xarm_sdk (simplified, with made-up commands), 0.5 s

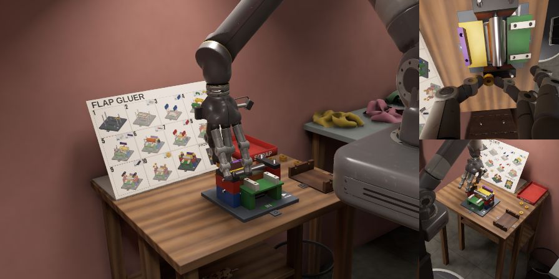R 588 32 128, 0 0 -100, -96 26 0, 19, tips 0 -23 175, 30 94 176, 0 19 177, -30 103 173. Base. Camera -238 735 547, 74 -60 -32, -64 -77 -4
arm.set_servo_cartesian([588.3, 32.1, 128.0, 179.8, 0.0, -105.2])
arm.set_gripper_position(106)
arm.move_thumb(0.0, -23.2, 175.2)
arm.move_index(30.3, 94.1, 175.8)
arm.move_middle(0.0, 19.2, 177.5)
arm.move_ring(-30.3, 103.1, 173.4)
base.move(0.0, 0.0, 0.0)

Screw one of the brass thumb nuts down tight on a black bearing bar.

arm.set_servo_cartesian([589.0, 31.0, 123.6, 179.8, 0.0, -125.7])
arm.set_gripper_position(23)
arm.move_thumb(0.0, -13.2, 171.9)
arm.move_index(30.3, 94.2, 175.8)
arm.move_middle(0.0, 3.5, 171.0)
arm.move_ring(-30.3, 108.9, 169.5)
